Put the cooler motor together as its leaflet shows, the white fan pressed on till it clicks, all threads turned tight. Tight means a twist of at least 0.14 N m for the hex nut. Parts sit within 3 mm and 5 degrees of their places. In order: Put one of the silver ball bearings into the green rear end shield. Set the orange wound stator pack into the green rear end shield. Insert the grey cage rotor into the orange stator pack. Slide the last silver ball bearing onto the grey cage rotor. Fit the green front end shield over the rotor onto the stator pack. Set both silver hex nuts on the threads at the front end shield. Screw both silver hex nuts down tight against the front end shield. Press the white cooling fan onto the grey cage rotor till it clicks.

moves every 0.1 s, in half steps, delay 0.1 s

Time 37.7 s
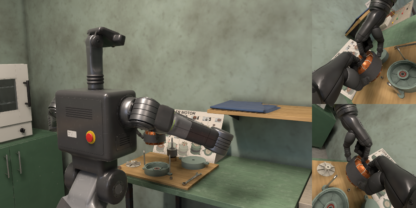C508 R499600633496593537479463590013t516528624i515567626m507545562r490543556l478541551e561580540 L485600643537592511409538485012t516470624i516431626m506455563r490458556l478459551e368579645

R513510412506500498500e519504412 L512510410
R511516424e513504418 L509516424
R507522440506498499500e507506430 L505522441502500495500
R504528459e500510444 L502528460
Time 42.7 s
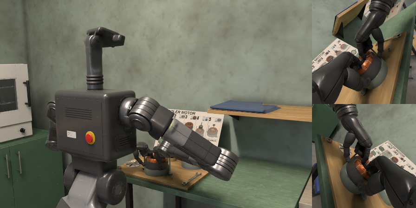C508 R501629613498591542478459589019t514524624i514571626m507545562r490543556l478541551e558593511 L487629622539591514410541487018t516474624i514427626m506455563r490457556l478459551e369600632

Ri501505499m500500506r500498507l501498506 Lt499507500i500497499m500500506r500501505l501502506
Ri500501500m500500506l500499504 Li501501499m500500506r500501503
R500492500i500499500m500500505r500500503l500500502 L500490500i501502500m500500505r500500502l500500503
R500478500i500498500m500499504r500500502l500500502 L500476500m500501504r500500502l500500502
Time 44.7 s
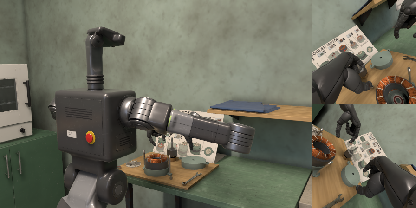C508 R540603611519591538482465592027t515517624i515576625m507543574r490541566l479539560e569566499 L503608643538593498420531449028t515483624i515424626m506456574r490460566l479460559e390596642

hold
L498498501
R497498499
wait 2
R497500499
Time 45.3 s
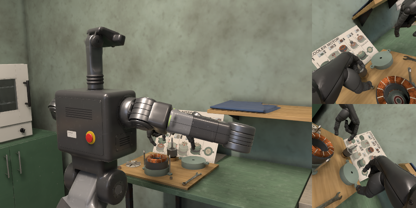C508 R542603610519590538482465592027t515517624i515576625m507543574r490541566l479539560e569565498 L503608643538593498420531449028t515483624i515424626m506456574r490460566l479460559e390596642

L498500501
hold
hold
L498498501
hold
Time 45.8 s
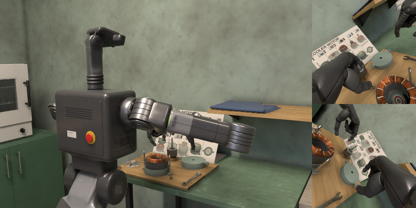C508 R542603610519590538482465592027t515517624i515576625m507543574r490541566l479539560e569566498 L503608644538593498420531449028t515483624i515424626m506456574r490460566l479460559e390596642

hold
Lt500503501i500496501
Lt500512501i499486501
Lt500521500i500477499
Lt500524498i500477497
Lt500518497
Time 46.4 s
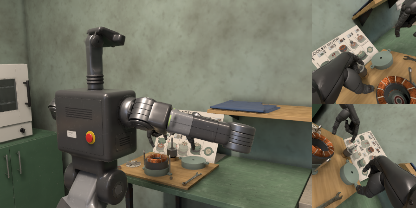C508 R542603610519590538482465592027t515517624i515576625m507543574r490541566l479539560e569566498 L503608644538593498420531449053t515499625i515405626m506456574r490460566l479460559e390596642

hold
hold
Lt500501500i500499500
Lt500498501i500502501
L502498504500498500500t500487502i500512502
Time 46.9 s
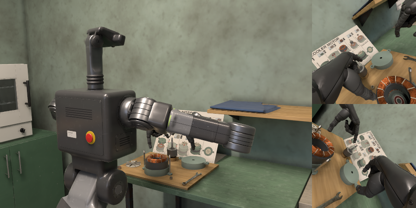C508 R542603610519590538482465592027t515517624i515576625m507543574r490541566l479539560e569565498 L503608644538593498420531449072t515512623i515395624m506456574r490460566l479460559e390596642

L507496512496494502500t500484501i500511502
L514494522492492501500t500486497i500511500
L521490530489488500500t500490492i500510492
L527488538486484502500t501488483i500510488
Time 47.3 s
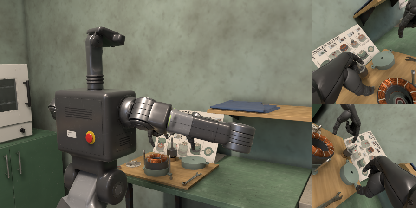C508 R542603610519590538482465592027t515517624i515576625m507543574r490541566l479539560e569566498 L504607646537593497421530446050t515496624i515407626m506456574r490460566l479460559e392595642

L533484547483480501500i501511484
L539480555480478500500t501490490i502510489
L540480559478476499500t501491496i502510494
L541482561478476499500t500497499i500501499
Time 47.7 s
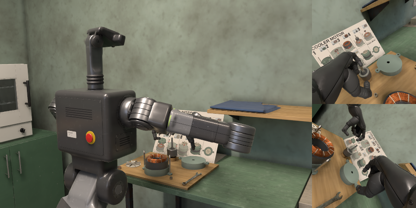C508 R542603610519590538482465592027t515517624i515576625m507543574r490541566l479539560e569566498 L510605654537592491429522434029t516484607i516423609m506456574r490460566l479460559e400594643

L540486559478476499500t501490498i501508497m500500498r500500498l500500498e553480508
L535494550481478497500t500499500i500503500m500500501r500500501l500501501
L530502544485482496500t500499500m500500501r500500501
L520516531488486497500t500503501i500501501m500500501l500500501
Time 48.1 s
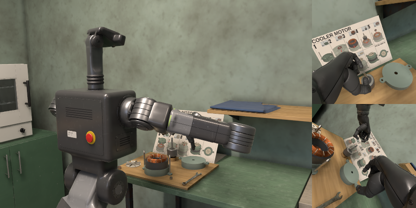C508 R542603610519590538482465592027t515517624i515576625m507543574r490541566l479539560e569566498 L519603665540590483440512421016t517475605i517431606m506456573r490460565l479461558e411591645

L510526519490488498500t500494498i501508497m500500498r500499498l500499498
L501530508493490499500t500499500i500499500m499500500r499500500l501500500
L498526501t500501501m500500501
L497516499t500503501r500500501l500500501
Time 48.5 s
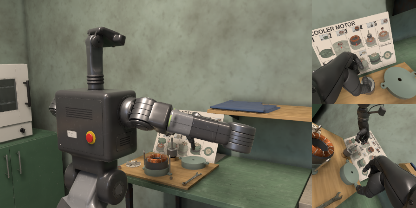C508 R542603610519590538482465592027t515517624i515576625m507543574r490541566l479539560e569566498 L522607669543588480447507416013t517473605i518435606m506457573r490459565l479461559e414592643

hold
hold
L497498499
hold
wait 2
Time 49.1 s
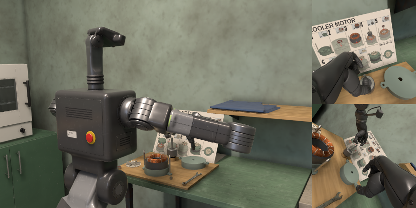C508 R542603610519590538482465592027t515517624i515576625m507543574r490541566l479539560e569566498 L522610669543588480447507415018t517476606i517430608m506456575r490460566l478461560e414593642

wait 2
L495506498
L495516498
L496530500
L498536501
L499538498
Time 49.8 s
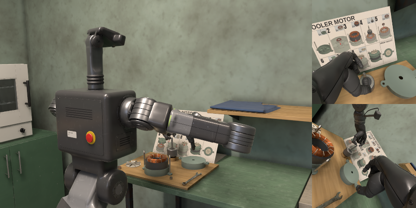C508 R542603610519590538482465592027t515517624i515576625m507543574r490541566l479539560e569566498 L522613669543588480447507415018t517476606i517430608m506456575r490460566l478461560e413595641

L497536499
L497528499
L496522500
hold
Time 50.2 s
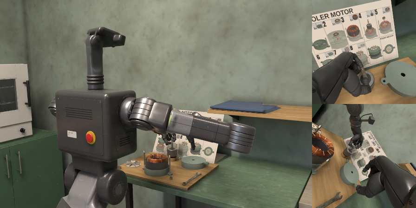C508 R542603610519590538482465592027t515517624i515576625m507543574r490541566l479539560e569566498 L522620669543588480447507415018t517476606i517430608m506456575r490460566l478461560e413597640

hold
L498498501
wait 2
Lt500495500i500505500
hold
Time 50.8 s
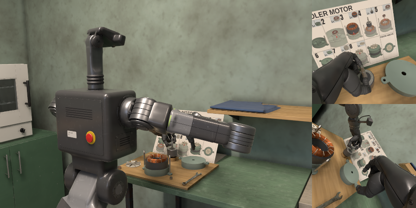C508 R542603610519590538482465592027t515517624i515576625m507543574r490541566l479539560e569566498 L522622669543588480447507415018t517476606i517430608m506456575r490460566l478461560e413598639

Li501505500
Lt501498500i501505500
Li501505500
Lt500498500i500505500
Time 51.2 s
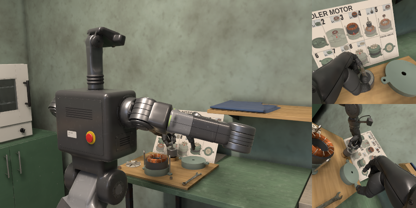C508 R542603610519590538482465592027t515517624i515576625m507543574r490541566l479539560e569566498 L522622669543588480447507415010t517471606i518436608m506456575r490460566l478461560e413598639

Lt500497500i500505500
Lt500497500i500505500
Lt500496500i501505500
Li501505500
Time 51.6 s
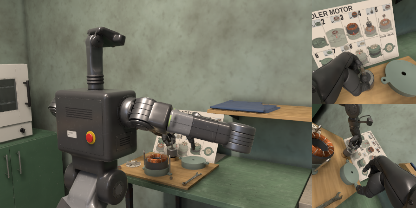C508 R542603610519590538482465592027t515517624i515576625m507543574r490541566l479539560e569566498 L522622669543588480447507415004t518468606i518442608m506456575r490460566l478461560e413598639

Lt501497498i501504497m500500499
Lt501488493i502513491m500500497r500500498l501500498
Lt503479487i505520485r500500497
Lt503477485i504522483m500500497r500500497l501500497
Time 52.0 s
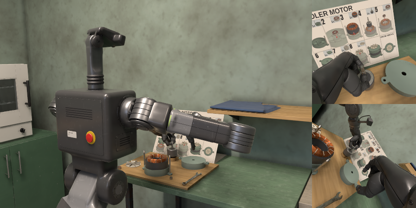C508 R542603610519590538482465592027t515517624i515576625m507543574r490541566l479539560e569566498 L522622669543588480447507415001t518466606i520444608m506456573r490460566l479461559e413598639

Lt503475484i504524482m500500497r500500497
Lm500500497r500500497l501500498
Lt503477485i505523483m500500497r500500497l500500498
Lt503480488i504519486m500500497r500500497l500500498
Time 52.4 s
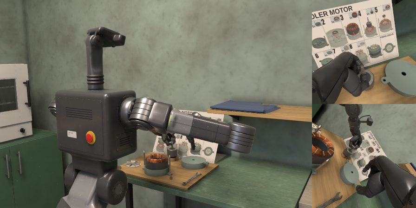C508 R542603610519590538482465592027t515517624i515576625m507543574r490541566l479539560e569566498 L522621669543588480447507415001t517466607i519444609m506456569r490460562l479461556e413598639

L497498499t502485490i503516489m500500497l500500498
L497496499t502484490m500500497r500499497l500499498
L497492499t502483489i503517488m500500497l500499498
L497486499l500499498
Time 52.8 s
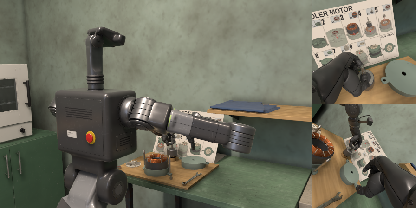C508 R542603610519590538482465592027t515517624i515576625m507543574r490541566l479539560e569566498 L522622669543588480447507415001t518466607i519444609m506456566r490460559l479460553e413598639

L497482499t502482489i503518487m500499498r499499499
L497480499t503479487i504520485l500499499
L497478499t504477484i505522482r500499499
Lt504475482i505524480r500499499
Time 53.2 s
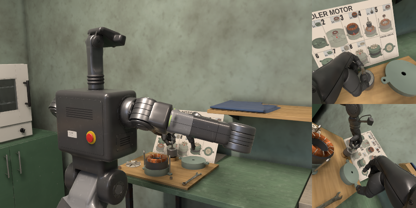C508 R542603611519590538482465592027t515517624i515576625m507543574r490541566l479539560e569566498 L522621669542588480447506415001t517466607i519444609m506455563r490458557l478459551e413598639

Li506524480r500499499
L496486502
hold
L496486500
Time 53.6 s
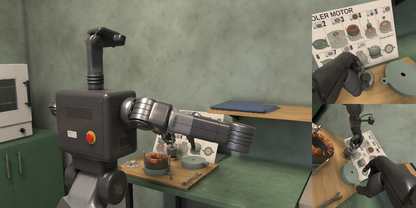C508 R542603610519590538482465592027t515517624i515576625m507543574r490541566l479539560e569565498 L522620669543588480447507415001t517466607i518444610m506455563r490457556l478458551e413597639

R496498500 L497486497
L497480499
L497470499
L496460500
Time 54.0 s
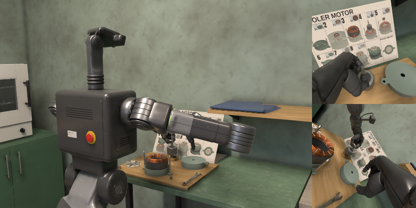C508 R542603611519590538482465592027t515517624i515576625m507543574r490541566l479539560e569566498 L522618669543588480447507415001t517466608i518444610m506455563r490457556l478458551e413597640

L493452494500502500500e500480515
L491448489500504500500e496480515
L485448476e492484512
L478450464500506500500e486492508
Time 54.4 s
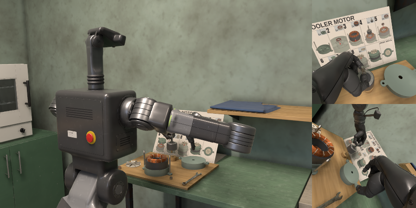C508 R542603611519590538482465592027t515517624i515576625m507543574r490541566l479539560e569566498 L521611668543588480447507416001t517466608i518444610m506455563r490457556l478458551e413594642

L471452452500506500500e481496506
L467456442500508500500e476498506
L465458432498508501500e477500503
L460460428498508501500e477502503
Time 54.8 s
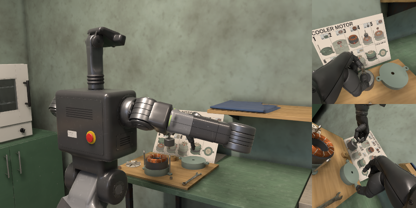C508 R542603611519590538482465592027t515517624i515576625m507543574r490541566l479539560e569566498 L517603660542588478444507418001t517466608i518444610m506455563r490457556l478458551e409593643

L460466426498508501500e477504501
L460470426498508501500e478504500
L460474426498508501500e480504500
L460478426498508501500e481506497
